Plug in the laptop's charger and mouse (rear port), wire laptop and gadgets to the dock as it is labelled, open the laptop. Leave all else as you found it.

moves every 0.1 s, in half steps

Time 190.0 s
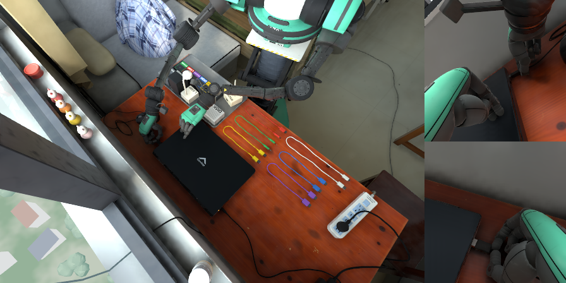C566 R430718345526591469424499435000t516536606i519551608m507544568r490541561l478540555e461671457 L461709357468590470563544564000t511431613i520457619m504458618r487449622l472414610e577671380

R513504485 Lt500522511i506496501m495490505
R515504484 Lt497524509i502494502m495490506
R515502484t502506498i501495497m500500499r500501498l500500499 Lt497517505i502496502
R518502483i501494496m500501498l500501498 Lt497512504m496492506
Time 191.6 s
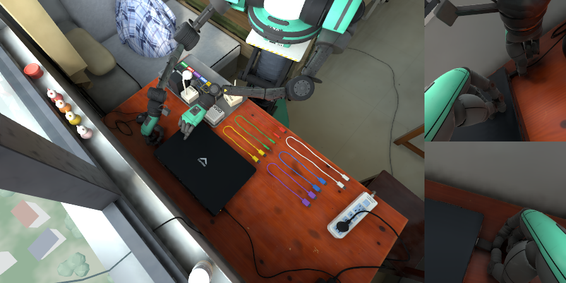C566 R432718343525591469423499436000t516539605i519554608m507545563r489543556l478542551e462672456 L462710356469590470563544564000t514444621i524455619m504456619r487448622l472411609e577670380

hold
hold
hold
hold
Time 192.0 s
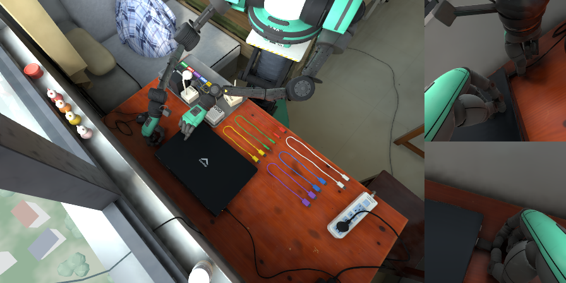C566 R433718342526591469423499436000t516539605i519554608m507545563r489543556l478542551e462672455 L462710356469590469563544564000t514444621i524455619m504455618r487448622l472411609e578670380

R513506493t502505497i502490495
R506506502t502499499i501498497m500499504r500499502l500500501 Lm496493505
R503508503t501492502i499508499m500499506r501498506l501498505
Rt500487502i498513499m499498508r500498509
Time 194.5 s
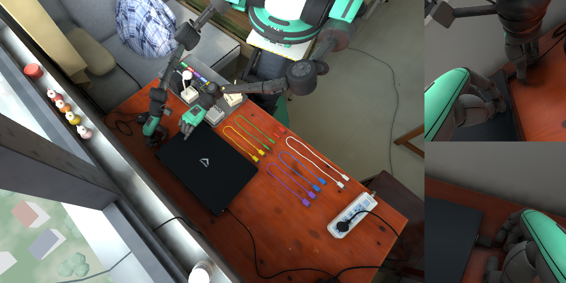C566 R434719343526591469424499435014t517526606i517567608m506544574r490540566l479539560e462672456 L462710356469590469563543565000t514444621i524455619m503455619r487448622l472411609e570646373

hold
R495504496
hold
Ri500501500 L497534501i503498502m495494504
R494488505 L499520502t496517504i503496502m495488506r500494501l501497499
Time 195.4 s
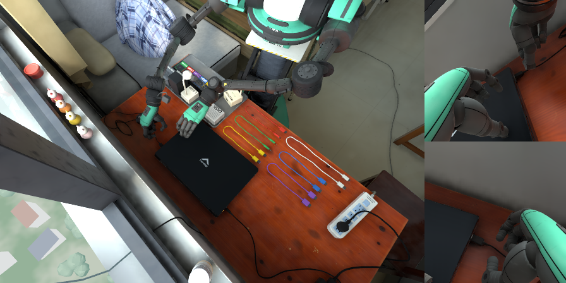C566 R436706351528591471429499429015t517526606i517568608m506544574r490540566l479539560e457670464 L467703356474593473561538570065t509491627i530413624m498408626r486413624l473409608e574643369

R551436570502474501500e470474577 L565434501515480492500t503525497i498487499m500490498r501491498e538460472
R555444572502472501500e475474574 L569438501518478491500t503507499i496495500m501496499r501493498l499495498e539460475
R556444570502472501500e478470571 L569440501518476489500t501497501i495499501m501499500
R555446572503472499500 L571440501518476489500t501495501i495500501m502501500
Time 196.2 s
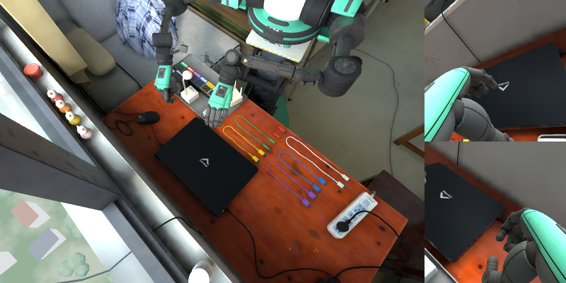C566 R458681382534593484461499408015t517526606i517568608m506544574r490540566l479539560e448656494 L497677357493599491536511593083t513502625i523405624m502403625r487404622l473406607e591630360

R556444570503472499500 L568442502516478488500t501500499e531454493
R549452559503476499500 L560450502514480490500m501501500e526462496
R538464547503482499500 L548462500511484491500t501500499
R523478528501488498500 L527478500508492494500i499500500m501501500
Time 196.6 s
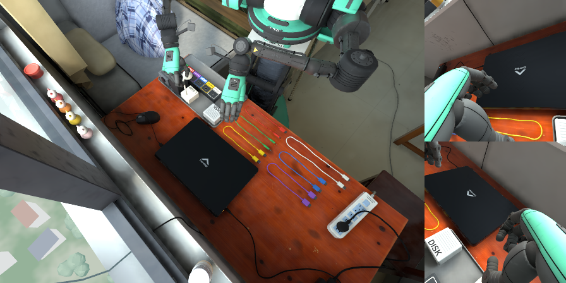C566 R467672394536593491475500403015t517526606i517568608m506544574r490540566l479539560e447644505 L509668358499600499524501597082t514502624i522405625m503404625r487404622l473406607e597623359

L511490499t501500500
hold
hold
hold
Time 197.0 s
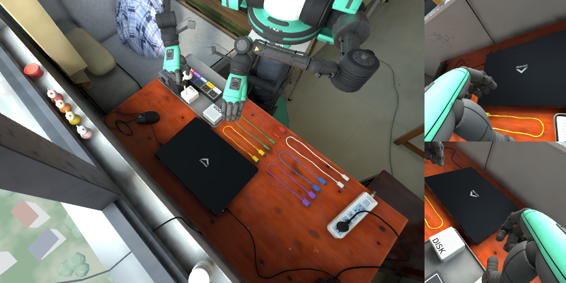C566 R468672394537593491476500403015t517526606i517568608m506544574r490540566l479539560e448642506 L509667358500600500524500597082t515502624i521405625m504405625r487404622l473405607e598622359

hold
R502498501
R504496501
R503496503
hold
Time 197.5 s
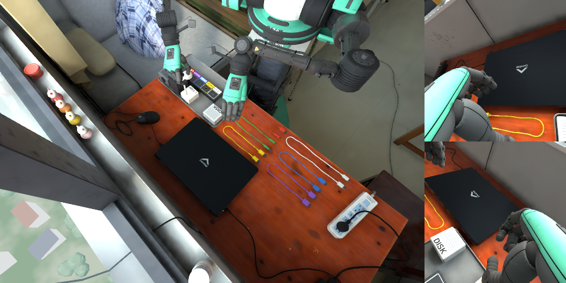C566 R468671395537593491476500403015t517526606i517568608m506544574r490540566l479539560e448641506 L509667358500600500524500597082t515502624i521405625m504405625r487404622l472405607e598622359

R502498501
hold
R500500500
B500499498
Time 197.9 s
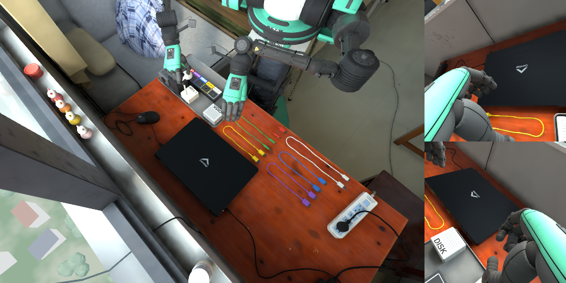C566 R468671395537593491476500403015t517526606i517568608m506544574r490540566l479539560e448641506 L509667358500600500524500597082t515502624i521405625m504405625r487404622l472405607e598622359

B500497490
B499493477
B498488462
B497483449
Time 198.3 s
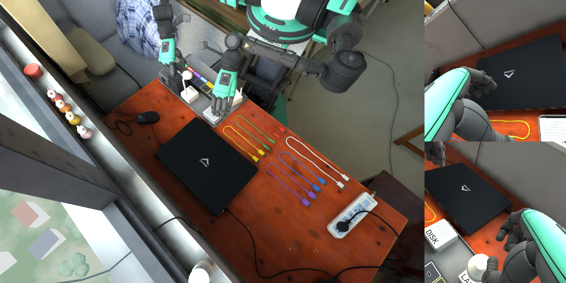C566 R462671402536593489470500404015t517526606i517568608m506544574r490540566l479539560e448641515 L501668363500600501530499595082t515502624i521405625m504405625r487404622l472405607e589622359

B496480438
B496478430
B496477426
B496477425
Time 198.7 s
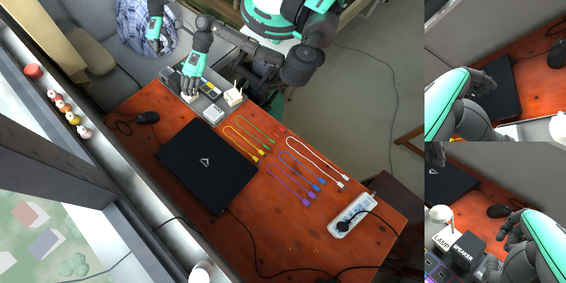C566 R441671436533593481450500414015t517526606i517568608m506544574r490540566l479539560e452641545 L471668389500600500551500586082t515502624i521405625m504405625r487404622l472405607e560622364

B495477428
B496479433
B497482442
B498485453
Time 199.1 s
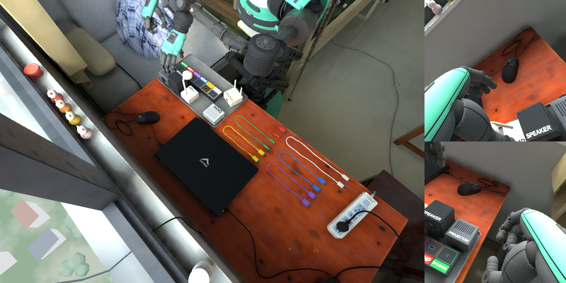C566 R431671467529592475434500424015t517526606i517568608m506544574r490540566l479539560e463641573 L451667416500600500566500575082t515502624i521405625m504405625r487404622l473405607e532622375

B498489467
B499494482
hold
hold
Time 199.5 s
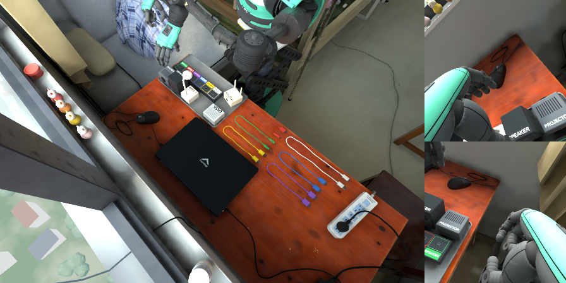C566 R429671475527593474431500428015t517526606i517568608m506544574r490540566l479539560e467641582 L447667423500600500569500572082t515502624i521405625m504405625r487404622l472405607e524622379

hold
hold
hold
R499522502 L499524502
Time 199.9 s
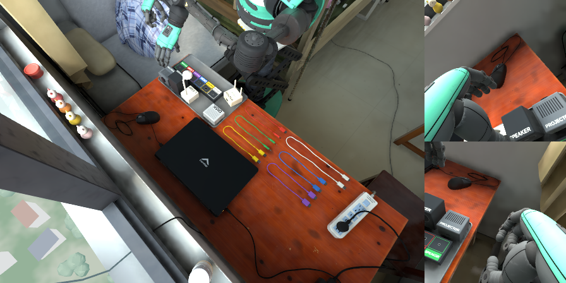C566 R429671474527593474431500428015t517526606i517568608m506544574r490540566l479539560e467641581 L447668422500600500569500572082t515502624i521405625m504405625r487404622l473405607e524622379

R500546500 L500552500
R500570500 L502578501
R500580500 L502588501
R502572501 L499580502497498501500e495530503
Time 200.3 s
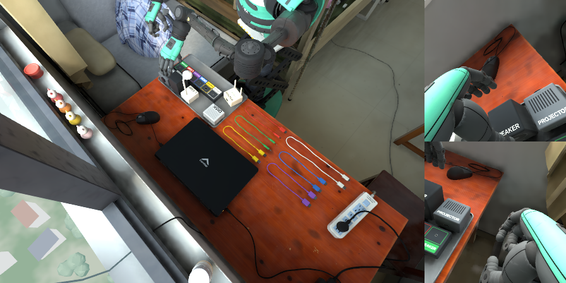C566 R430686474528593474431500427015t517526606i517568608m506544574r490540566l479539560e468643582 L447684423500600500569499572082t515502624i521405625m504405625r487404622l472405607e524629379

R500552500 L499558502
R499528502 L500528500500500500500
hold
L503500499
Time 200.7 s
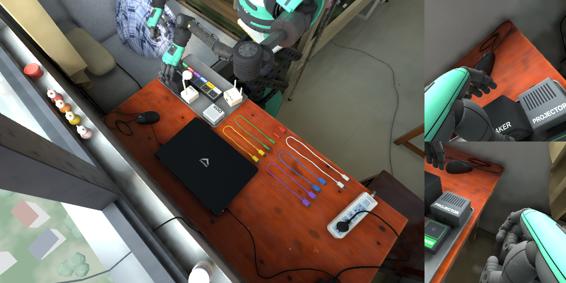C566 R429691475527593474431500428015t517526606i517568608m506544574r490540566l479539560e469644582 L447690423500600500569500573082t515502624i521405625m504405625r487404622l472405607e523632379

L502500501
L502502501
L505512497
L508526494
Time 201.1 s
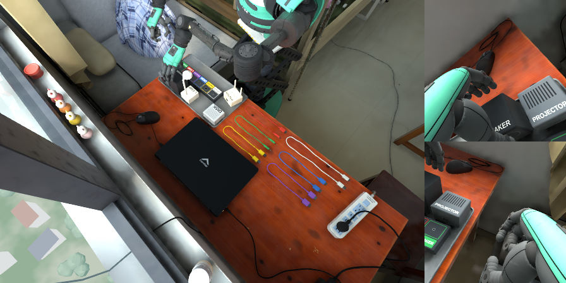C566 R430691475527593474431500428015t517526606i517568608m506544574r490540566l479539560e469644582 L448692422500600500569500573082t515502624i521405625m504405625r487404622l472405607e524633379

L508542494500502500500
L503552497
L503548499
L500534500e499510504
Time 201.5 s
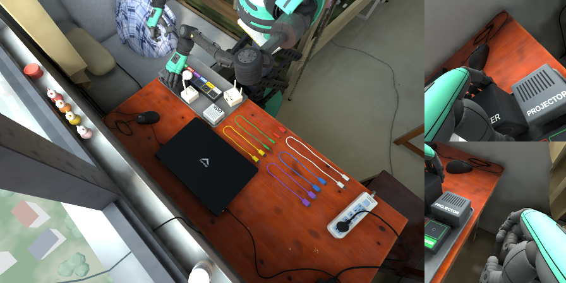C566 R430691475527593474431500428015t517526606i517568608m506544574r490540566l479539560e469644582 L449701422500600500569500572082t515502624i521405625m504405625r487404622l472405607e524637379

L500522500
L500516500l500498499
L502512501
L501506503
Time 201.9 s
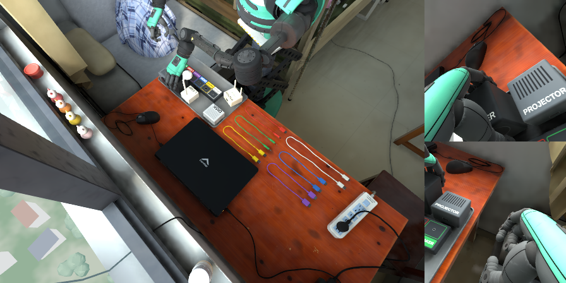C566 R430691475527593474431500428015t517526606i517568608m506544574r490540566l479539560e469644582 L449704422500600500569500572082t515502624i521405625m504405625r487404622l473405607e524638379

L501504503l499498499
hold
Ll499497499
L500500500
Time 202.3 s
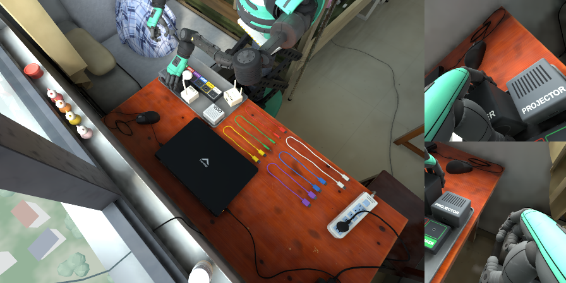C566 R430691475527593474431500428015t517526606i517568608m506544574r490540566l479539560e469644582 L449705422500600500569500572082t515502624i521405625m504405625r487404622l472404606e524639379

hold
Lt500496500i500505500m500505500r500505500l500504502
Lt500495500l500504502
Li500505500m500505500r500505500l500504502
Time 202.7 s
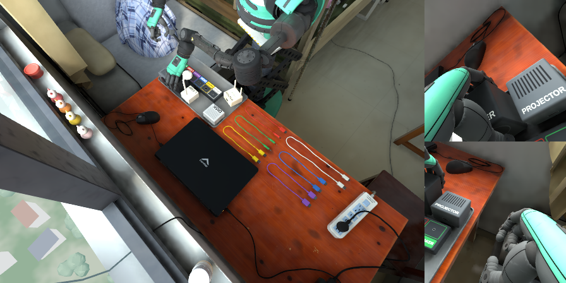C566 R430691475527593474431500428015t517526606i517568608m506544574r490540566l479539560e469644582 L449705422500600500569500572073t515498625i521409625m504409625r487409622l472406607e524639379

Lt500496500i500505500m500505500r500505500l501504502
Lt500496500i500505500m500505500r500505500l501500500
Lt500496500i500505500m500505500r500505500l500499500
Lt500499500i500505500m500505500r500505500
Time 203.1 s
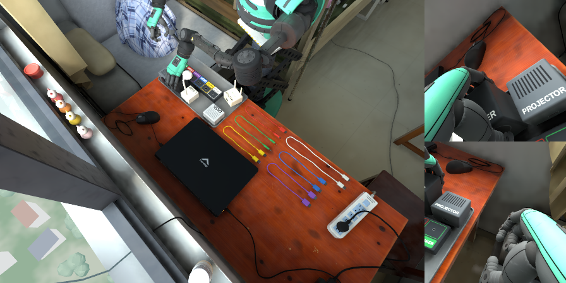C566 R430691475527593474431500428015t517526606i517568608m506544574r490540566l479539560e469644582 L449705422500600500569500572065t515495624i521414625m504414625r487414622l473407608e524639379

Lt500501500i500501500m500505500r500505500
Lm500505500r500505500
Lt500493500i500503500m500501500r500504500l500501500
Lt502467496i500516499m500506499l500502501
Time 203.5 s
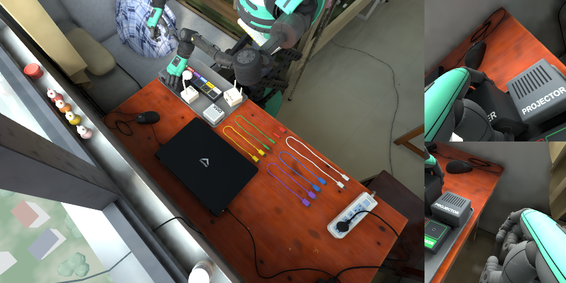C566 R430691475527593474431500428015t517526606i517568608m506544574r490540566l479539560e469644582 L449705422500600500569500572063t515495624i521416625m504418625r487419622l473409609e524639379

Lt504447486i499527495m501512497l500504501
Lt505440479i499532493m501516496r500508499
Lr501509499l500503501
Lt504441477i500536491m500520495l500503501
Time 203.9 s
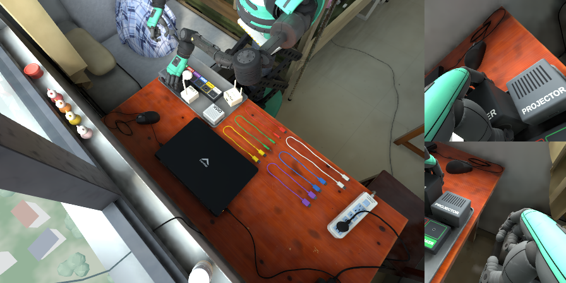C566 R430691475527593474431500428015t517526606i517568608m506544574r490540566l479539560e469644582 L449705422500600500569500572059t517491625i520416625m504418625r487419622l473412610e524639379

Lr501510499
Lm501520495l500501500
hold
hold
Ll500501500
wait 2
L500474500t502441477l500502500
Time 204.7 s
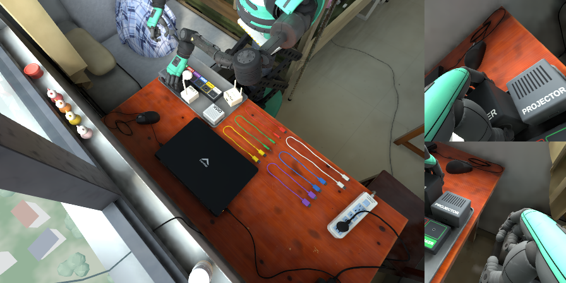C566 R430691475527593474431500428015t517526606i517568608m506544574r490540566l479539560e469644582 L449705422500600500569500572059t517491625i521416625m504418625r488420622l473414610e524639379

L500448500499504502500
L493428496499516502500
L490426491498528499500e519460481
L487440488498534499500e524464478
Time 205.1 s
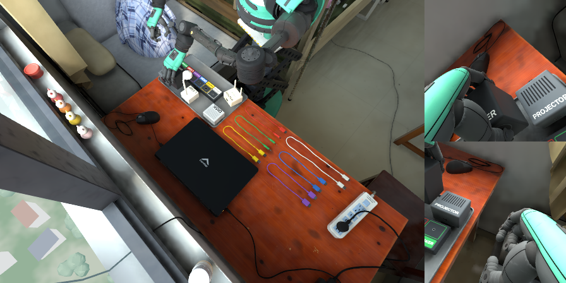C566 R430691475527593474431500428015t517526606i517568608m506544574r490540566l479539560e469644582 L447693421500600500577500564059t516491625i521416625m504418625r488419622l473416610e527633377

L487462490500536500500e526478479
L487476490500536500500
L487480490500536500500
L487484490500536500500
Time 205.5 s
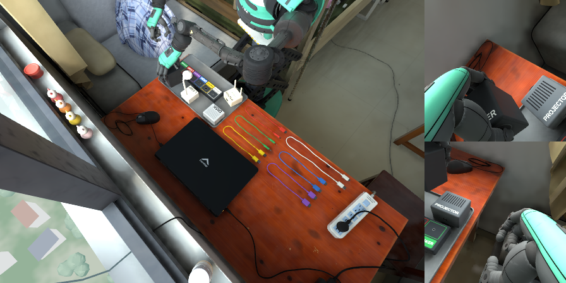C566 R429691475527593474431500428015t517526606i517568608m506544574r490540566l479539560e469644582 L445687419500600500591500542059t516491625i521416625m504418625r488419622l473416610e531630373

L487488490500536500500
L487492490500536500500
L487496490498536499500
L487496490498536499500e513496492
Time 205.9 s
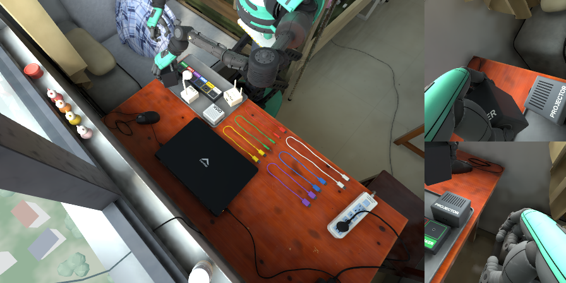C566 R429691475527593474431500428015t517526606i517568608m506544574r490540566l479539560e469644582 L442686417500600500598500519059t516491625i521416625m504418625r488419622l473416610e535630370

L487496490500536500500e511496493
L488496490500536500500e508500496
L489498488500536500500e505504497
L487498490500536500500e503504499
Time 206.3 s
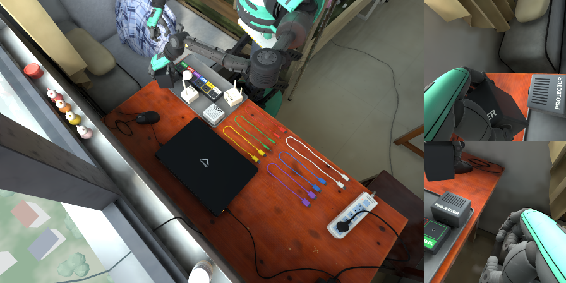C566 R429691475527593474431500428015t517526606i517568608m506544574r490540566l479539560e469644582 L439685414500600500599500490059t516491625i521416625m504418625r488419622l473416610e536630370

L487500490500536500500
L486498491499536502500
L488500490497536501500
L488506490498538499500t501441477l500501500
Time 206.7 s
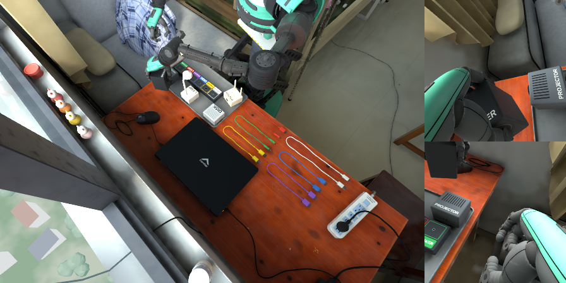C566 R429691475527593474431500428015t517526606i517568608m506544574r490540566l479539560e469644582 L436686412499600500593500464059t516491625i521416625m504418625r488419622l473416610e535633370

L487510490500538500500
L486514491500536500500
L487516490498536499500
L488518490498536499500
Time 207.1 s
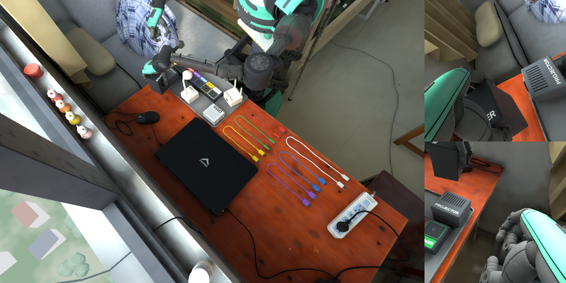C566 R429691475527593474431500428015t517526606i517568608m506544574r490540566l479539560e469644582 L433689410500600500581500441059t515491625i521417625m504418625r488419622l473417610e531638373

L488520490499536502500
L490520493499530502500
L493518496500520500500
L499510497498510499500
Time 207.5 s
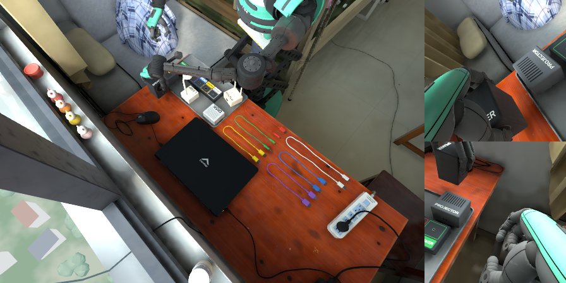C566 R429691475527593474431500428015t517526606i517568608m506544574r490540566l479539560e469644582 L430693408499600500567500426059t514491625i521417625m504418625r488419622l473417610e527642377

hold
L500496500
hold
hold
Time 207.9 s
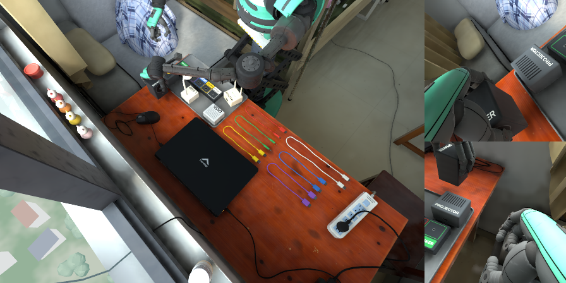C566 R430691475527593474431500428015t517526606i517568608m506544574r490540566l479539560e469644582 L430694408499600499565500424059t514491625i521417625m504418625r488419622l473417610e526642378

L501506496500502500500e497498501
L500518494500504500500t504441477r501510498l500501500e497504503
L499530491e496512507
L498538493500502500500e496518507
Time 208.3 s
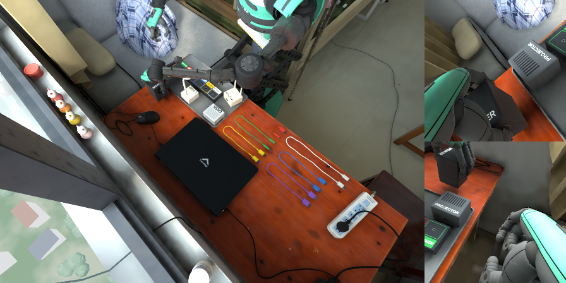C566 R430691475527593474431500428015t517526606i517568608m506544574r490540566l479539560e469644582 L430698407500600499564500423059t515491625i521417625m504418625r488419622l473418610e525643379

L499532496e498514506
L500526500e499512504
L500512500499500502500e499506504
L502512501e499506502
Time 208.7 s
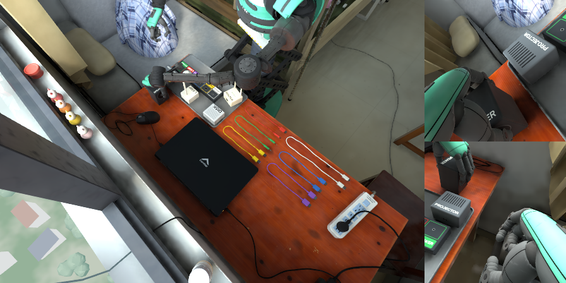C566 R429691475527593474431500428015t517526606i517568608m506544574r490540566l479539560e469644582 L430705406500600500563500423059t515491625i521417625m504418625r488419622l473418610e525646380

L500506500
L502508501
L500504500
hold
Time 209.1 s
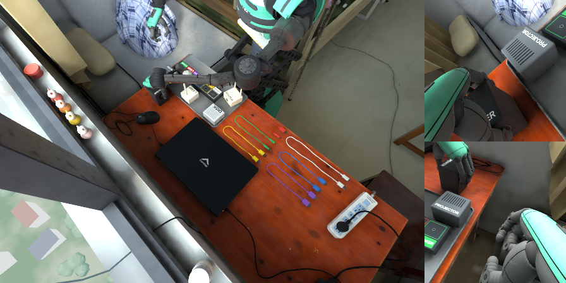C566 R430691475527593474431500428015t517526606i517568608m506544574r490540566l479539560e469644582 L430706406499600500564500423059t515492625i521417625m504418625r488419622l473418610e525647380

L501504503
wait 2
L500498500500500500500
hold
L499498502t505440477i499535492r500509499l500502500
